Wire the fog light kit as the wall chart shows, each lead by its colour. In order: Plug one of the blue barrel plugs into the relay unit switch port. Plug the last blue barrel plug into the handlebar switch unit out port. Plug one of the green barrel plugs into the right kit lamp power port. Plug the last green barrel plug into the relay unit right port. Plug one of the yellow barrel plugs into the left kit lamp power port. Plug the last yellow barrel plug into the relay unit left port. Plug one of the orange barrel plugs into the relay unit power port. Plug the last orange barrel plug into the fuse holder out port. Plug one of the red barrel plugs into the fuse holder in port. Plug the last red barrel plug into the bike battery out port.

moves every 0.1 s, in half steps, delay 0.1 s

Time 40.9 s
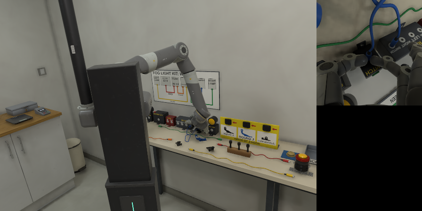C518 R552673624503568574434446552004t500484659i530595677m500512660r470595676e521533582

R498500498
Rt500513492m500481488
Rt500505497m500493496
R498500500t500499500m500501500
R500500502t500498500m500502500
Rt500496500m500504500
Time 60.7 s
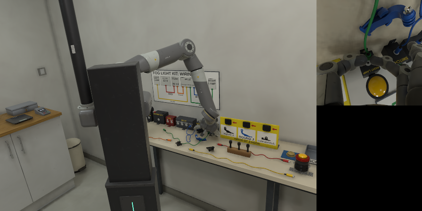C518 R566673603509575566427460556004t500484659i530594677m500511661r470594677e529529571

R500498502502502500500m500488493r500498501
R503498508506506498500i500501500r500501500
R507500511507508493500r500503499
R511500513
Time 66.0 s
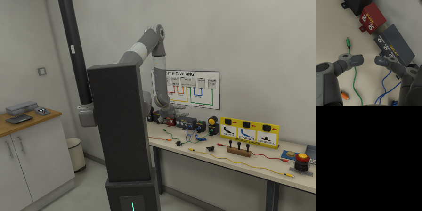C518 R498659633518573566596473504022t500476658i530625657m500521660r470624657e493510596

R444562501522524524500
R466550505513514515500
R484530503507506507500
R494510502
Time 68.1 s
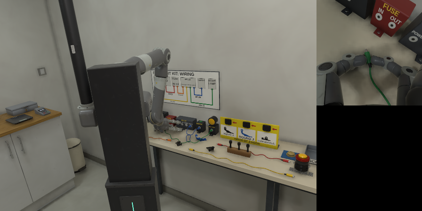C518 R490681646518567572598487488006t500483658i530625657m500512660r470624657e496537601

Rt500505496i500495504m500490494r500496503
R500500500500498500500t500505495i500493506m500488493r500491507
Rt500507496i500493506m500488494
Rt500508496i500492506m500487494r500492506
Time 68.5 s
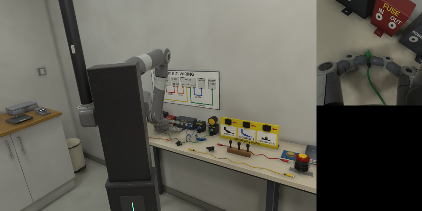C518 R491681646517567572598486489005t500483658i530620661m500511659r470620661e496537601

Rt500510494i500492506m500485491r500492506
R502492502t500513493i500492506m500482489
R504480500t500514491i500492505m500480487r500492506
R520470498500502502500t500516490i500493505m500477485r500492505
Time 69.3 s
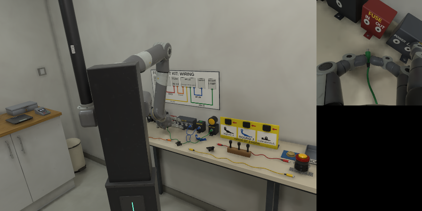C518 R500672643525568569597482482004t500483658i530591679m500511660r470604672e497527599

R619456504482540471500t500511493i500508496m500483489r500494503e433450520
R586450493480540474500t500513492i500498500m500480487
R553442486482536475500t500514491i500497501m500478486
R522454480486530481500t500516489m500476483r500498501
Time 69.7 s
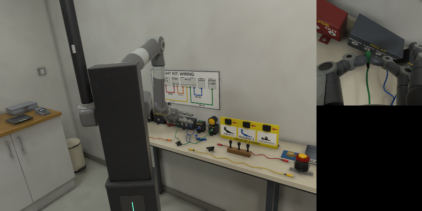C518 R521664642553568552585463462004t500483658i530596676m500511660r470597675e487519602

R494476474489524485500r500498501
R490508473491520487500t500518489m500475483
R501538482493516487500
R512548495495510490500t500516490i500499501m500477485r500498500
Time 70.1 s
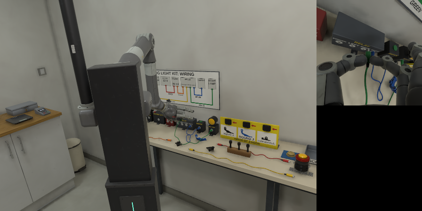C518 R523660635569564534570450450004t500483659i530595676m500511660r470596676e472520607

R515538509t500517489m500476485r500499500
R511522509t500518488i500499500m500475484
hold
Rt500517488m500478485
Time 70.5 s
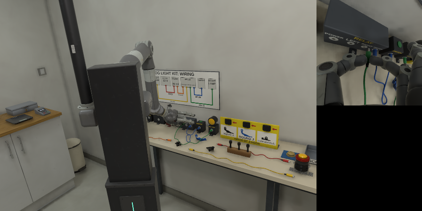C518 R526667636572562530567447449004t500483659i530594677m500510660r470594676e471526609

Rt500513491i500498501m500483489r500497501
Rt500510493i500497502m500488493r500496502
R500506498i500499501r500498501
R498516496498496502500r500501500
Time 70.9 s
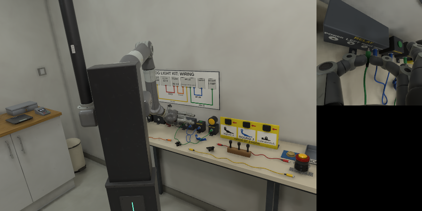C518 R526667636572562531568447449004t500483659i530592677m500510660r470592677e472526609

R500522496496494502500i500502499r500502499
R502522500
R504516506
R507508509e510510499
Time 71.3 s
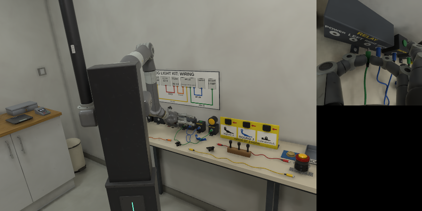C518 R526672636571563531569447451004t500483659i530593677m500510660r470593677e472529609

R509504511e514502497
R509502509
R505500508
R502498506
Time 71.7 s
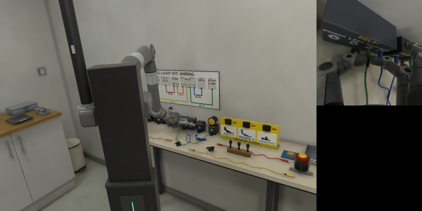C518 R528673638571563531569447451004t500483659i530594677m500510660r470593677e474531609

R502498506
R504498506t500511493i500501500m500486492r500501499
R504498506t500513492m500483490
R505498508t500514491m500481488
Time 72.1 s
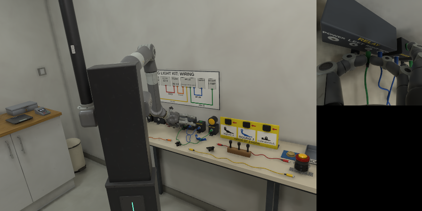C518 R528673639571564531569447451004t500483659i530594677m500511660r470594676e475531609

Rt500516490m500478486r500501500
R507498507t500517488m500476484
R511498513t500518488m500475483
R518496523
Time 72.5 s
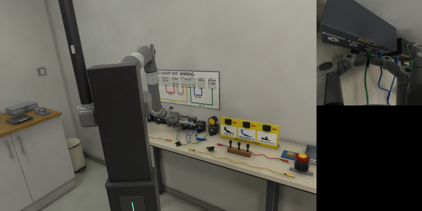C518 R528673639570564531569447451004t500483659i530595677m500511660r470595676e475531609

R520496526
hold
hold
hold
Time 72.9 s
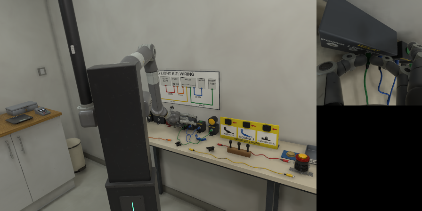C518 R530673641570564531570447452004t500483659i530595677m500511660r470595676e475531608

R511496511
R504498506
R500500500
R498500498
Rt500514491m500480487
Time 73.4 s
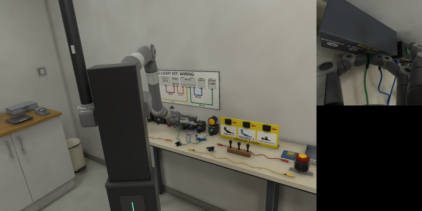C518 R529673641570564531569447451004t500483659i530595677m500510660r470595676e475531609

Rt500505497m500493496
R500500500t500499500m500501500
Rt500497500m500502500
Rt500496500m500504500
Rt500495500m500505500
Rt500497499i500515492m500506500r500514492
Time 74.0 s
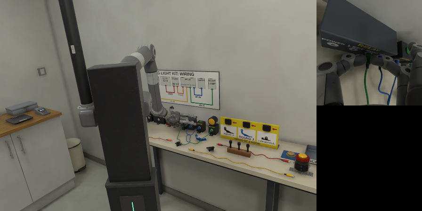C518 R529673641571563531569447451009t500481659i530595677m500513660r470595676e475531609

Rt500499499i500517491r500517491
Ri500517490r500517490
R500496502t500501499i500513491r500515490
R492480501496494500500i500509493r500513490
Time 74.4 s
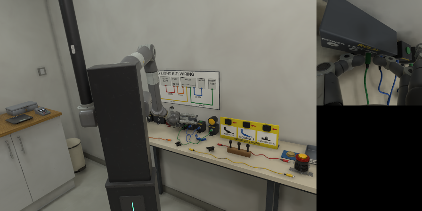C518 R529673641571563531569447451016t500479658i530611668m500518660r470610668e475531609

R480458500490486499500i500508493r500510492
R476434498478468498500i500505496
R477420494466450497500
R493418485457438496500e512392457
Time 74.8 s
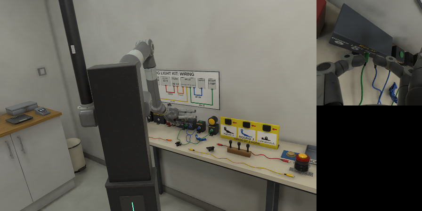C518 R525662641565567536576441472015t500479658i530619662m500518660r470624658e472514605

R510424473457432494500i500505496r500501499
R527440462459430491500i500504496
R534458453461430491500
R536474447467430489500
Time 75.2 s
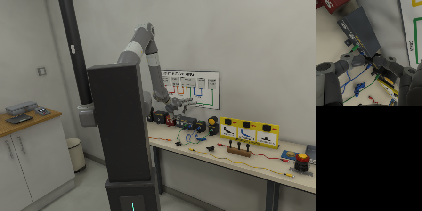C518 R527647635549576543570437532015t500479658i530623658m500518660r470624657e480496593

R534484445471430488500
R527490444473428488500
R523494442475428488500
R521498442479428488500
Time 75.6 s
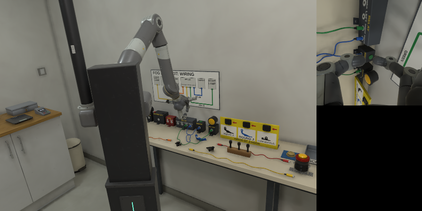C518 R533644624534581547539442572015t500479658i530625657m500518660r470625657e489491585

R519500442481424488500
R517502438483422485500
R515506437487420485500
R511510437491418485500
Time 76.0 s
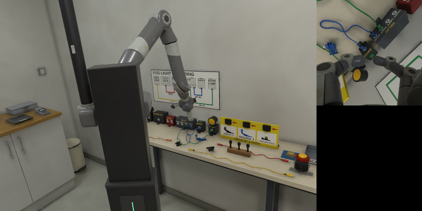C518 R536643611516586549485454587015t500479658i530625657m500518660r470625657e500488576

R511512437495418484500
R511514437497418486500e534528495
R509518435501418486500
R505522433505418488500
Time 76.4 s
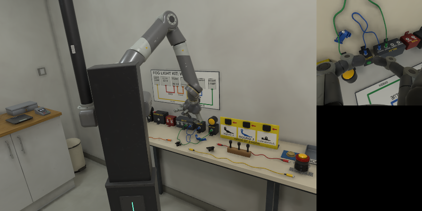C518 R538646598496588548430463561015t500479658i530625657m500518660r470625657e508492572

R503524434507418487500
R503528434511418489500
R501532434515420491500
R497538434517420491500
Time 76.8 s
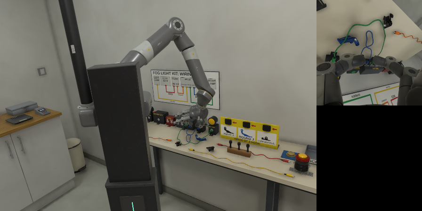C518 R538652581472586543404471495015t500479658i530625657m500518660r470625657e520505570

R494544432519420492500
R493550434522424494500
R489554441522434496500
R488552457518448497500
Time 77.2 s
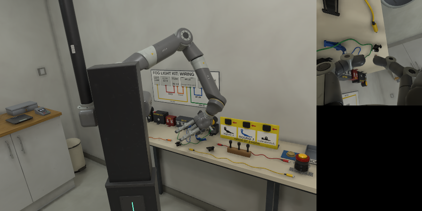C518 R536662566453581534424482438015t500479658i530625657m500518660r470625657e529521567

R488544475512466499500
R489532491506482500500
hold
R500502500498498498500
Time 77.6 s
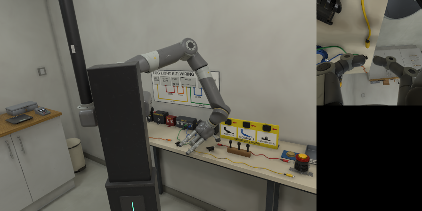C518 R533670561446579529441489420015t500479658i530625657m500518660r470625657e531529567

hold
R498500500500500500500
hold
hold
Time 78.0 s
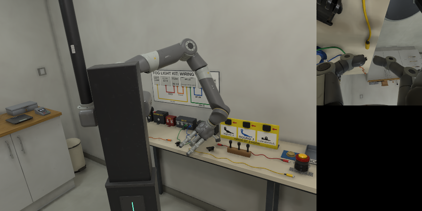C518 R533670561446579528441489420015t500479658i530625657m500518660r470625657e531529568

R496512502
R492524505500502500500
R490530505
R491530507
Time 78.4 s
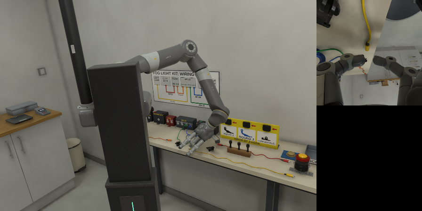C518 R532673561446579529441489420015t500479658i530625657m500518660r470625657e531531568

R490528505
R494524502t500504500m500496500
R496518500t500505500m500495500
R498512500m500495500
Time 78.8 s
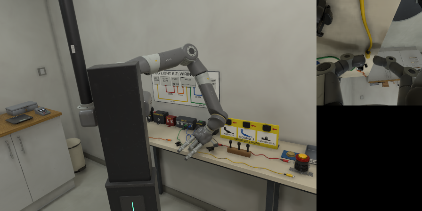C518 R530680562446579529441489420012t500481658i530625657m500516660r470625657e532537568

R500506500t500504500m500495500
Rt500503500m500495500
Rt500499500m500499500
Rt500500499i500498502m500496498r500498502
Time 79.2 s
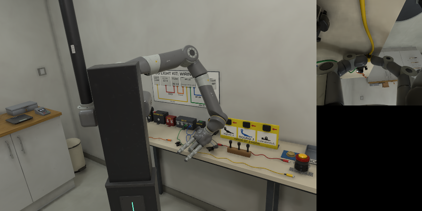C518 R530681562446579529440489420005t500484658i530625657m500513661r470625657e532538568

Rt500502498i500494505m500494496r500493506
Rt500504497i500493506m500493495r500493506
R500498502t500505497i500492506m500491494r500492506
R502484500t500510494i500492506m500483490r500492506
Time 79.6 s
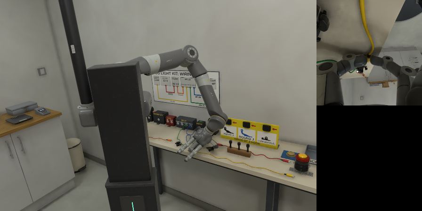C518 R530681562446579529440489421005t500484658i530620661m500512660r470620661e532538568

R502464500t500513492i500492506m500480487r500492506
R502444498t500510494i500492505m500485490r500492505
R502430496t500507496i500492505m500489494r500492505
R505412494500500502500t500508495i500492505m500488493r500492505
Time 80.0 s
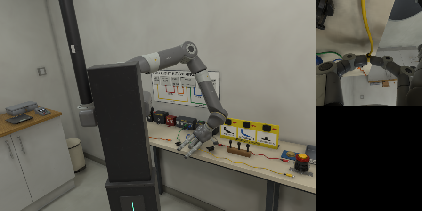C518 R531672562447580529440489421004t500484658i530609668m500511660r470609669e530527568

R507396491t500509494i500492505m500486491r500492505
R509386489t500511493i500492504m500483489r500492504
R509382489500500504500t500512492i500493504m500481488
R509380489502500504500t500514491i500494503m500479486r500496502
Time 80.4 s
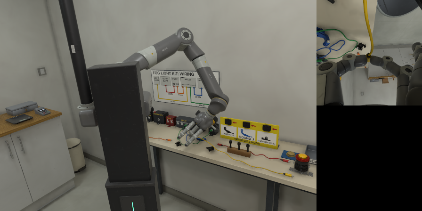C518 R533651560447580529440489421004t500484658i530601673m500511660r470600674e526512567

R509380489502500504500t500515490m500477484r500496501
R509380489r500497501
R509380491502498506500t500517490m500475484
R507378491
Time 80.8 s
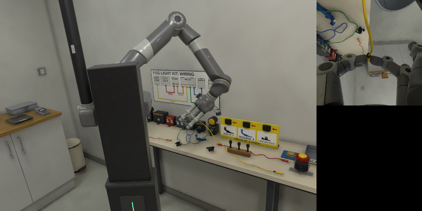C518 R535625558446579531439489421004t500484658i530595676m500511660r470595676e517492562

R507378491502500504500
R505380492502500504500
R503380494502498506500
R506378496
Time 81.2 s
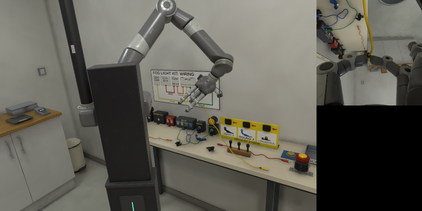C518 R536594556445577532439489421004t500484659i530595676m500511661r470595676e503472551

R502380498502500506500
R498380502
R494378504
R489378509502498504500
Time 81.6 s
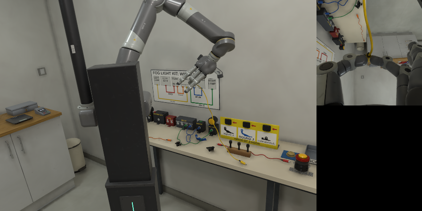C518 R536571556444576533439489421004t500484659i530595676m500511661r470595676e494464544

R485382515
R480384522
R472386528502502504500
R465390539500504504500
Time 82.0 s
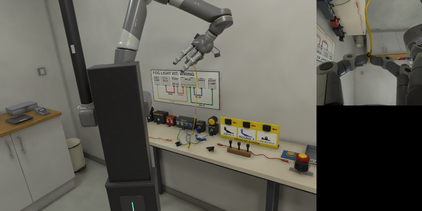C518 R533544559443575533440489421004t500484659i530595676m500511661r470595676e480455534

R460398549498508504500
R455410564498514504500
R452422578496518504500t500517488
R451438590494522504500
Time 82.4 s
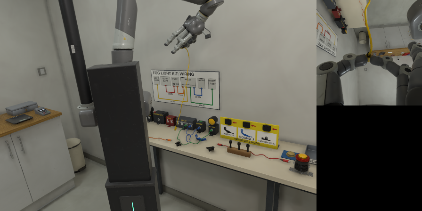C518 R523520572445575537433486427004t500484659i530595676m500511661r470595676e465450523

R452458602495528506500
R461478612495532506500
R469496615495534506500
R478516616495536506500
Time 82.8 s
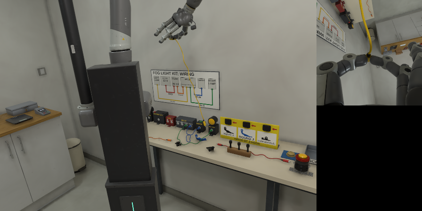C518 R513512595451575544419480444004t500484659i530595676m500511661r470595676e460449521

R483532614495538506500
R487548609495540506500
R487562603495540508500
R484572594495540508500
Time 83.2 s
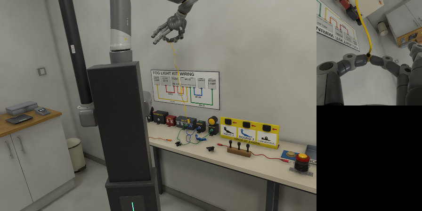C518 R510519617459576551410473467004t500484659i530595676m500511661r470595676e460450524

R481582586495538508500
R478590576497536506500
R476596570499536506500
R471600563499532506500
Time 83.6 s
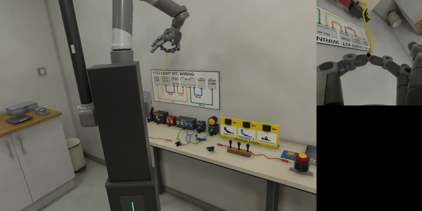C518 R506536637469575558406465495004t500484659i530595676m500511661r470595676e462451531

R468604555499528506500
R468604547500522504500
R467598539500518502500
R468586529500514502500
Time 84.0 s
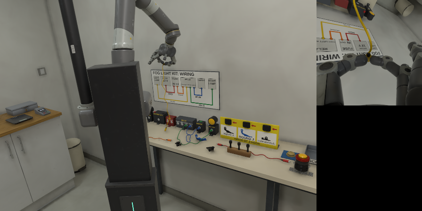C518 R498561651478575563410460516004t500484659i530595676m500511661r470595676e464454544

R474572522500508500500
R481554516
R487540511500502500500
R492522505t500516488i500499500m500477485
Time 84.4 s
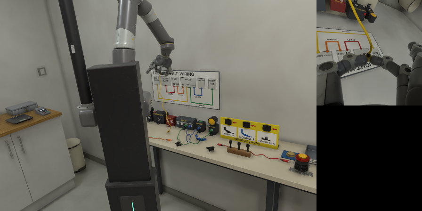C518 R493576655480575564411459520004t500484659i530595676m500511661r470595676e466457552

Rt500513491i500497501m500482490r500497501
Rt500509493i500496502m500488493r500495502
R500500500i500498501m500489494r500498501
Rt500509494i500500499r500501500
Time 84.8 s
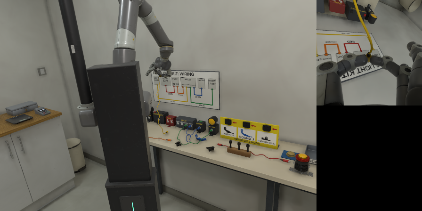C518 R492577656480575564411459521004t500484659i530593677m500511661r470592677e466457552

Ri500502499
hold
hold
hold
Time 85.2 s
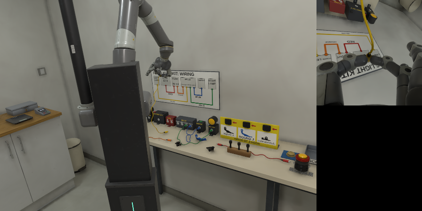C518 R492577656480575564411459521004t500484658i530594677m500512661r470593677e466457553

hold
hold
hold
hold
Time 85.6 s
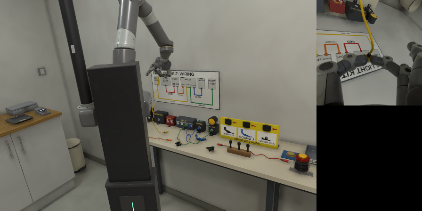C518 R492577656480575564411459521004t500484658i530594677m500512661r470593677e466457553

hold
hold
hold
R484500501
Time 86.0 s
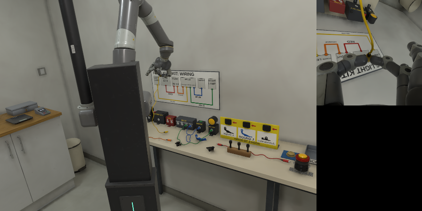C518 R492577656480575564411459521004t500484658i530594677m500512661r470593677e466457553

R466500503
R446504506500496500500
R429508510500492500500
R413524513500486500500
